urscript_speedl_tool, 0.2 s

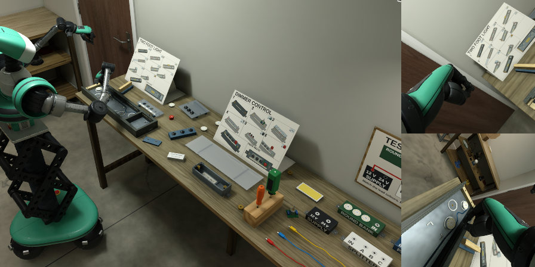R -565 1256 2039, 19 94 29, -83 0 56, 0, tips 13 41 123, 19 51 125, 7 44 68, -10 41 60, -21 40 54. L -669 1070 2260, 24 94 26, -89 32 -34, 0, tips 10 -44 120, 21 -46 124, 7 -44 68, -10 -41 61, -21 -41 54. Base. Camera 2232, 1 62 78, 100 -2 0

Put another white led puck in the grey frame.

speedl(in_tool([-0.015, -0.088, -0.049, -0.05, 0.03, 0.43]), a=5) # right
rq_move(255) # right
set_thumb([0.000, 0.000, 0.000]) # right
set_index([0.000, 0.000, 0.000]) # right
set_middle([0.000, 0.000, 0.000]) # right
set_ring([0.000, 0.000, 0.000]) # right
set_little([0.000, 0.000, 0.000]) # right
speedl(in_tool([0.107, -0.025, 0.048, -0.07, -0.01, 0.06]), a=5) # left
rq_move(222) # left
set_thumb([-0.004, 0.108, 0.009]) # left
set_index([-0.010, -0.096, 0.019]) # left
set_middle([0.000, 0.000, 0.025]) # left
set_ring([0.000, 0.005, 0.014]) # left
set_little([0.003, 0.010, 0.015]) # left
set_base([0.000, 0.000, 0.00])
